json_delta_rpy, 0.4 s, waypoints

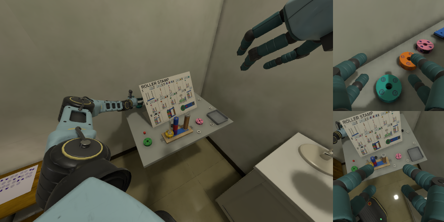R 447 75 533, 42 50 -76, 76 -65 0, 42, tips 19 -29 131, 19 29 131, -19 29 131, -19 -28 131. L 531 722 73, 81 43 -41, 47 -88 0, 64, tips 19 40 131, 19 -40 131, -19 -40 131, -19 40 131. Base. Head 40 41. Camera 117 57 606, 57 49 -66, 65 -76 0

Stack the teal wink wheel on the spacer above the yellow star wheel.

{"right": {"position": {"x": 0.6, "y": 0.1, "z": -0.3}, "index": {"index_x": 0.0, "index_y": 0.1, "index_z": -0.1}, "middle": {"middle_x": 0.0, "middle_y": -0.9, "middle_z": -0.8}, "ring": {"ring_x": 0.0, "ring_y": -0.3, "ring_z": 0.1}}, "left": {"position": {"x": 2.1, "y": 0.1, "z": -42.7}, "thumb": {"thumb_x": 0.0, "thumb_y": 0.1, "thumb_z": 0.0}, "index": {"index_x": 0.0, "index_y": 0.2, "index_z": 0.0}, "middle": {"middle_x": 0.0, "middle_y": 0.7, "middle_z": 0.8}, "ring": {"ring_x": 0.0, "ring_y": -0.8, "ring_z": 0.8}}, "base": {"forward": 0.1, "left": -0.1, "turn_left": 0.0}}
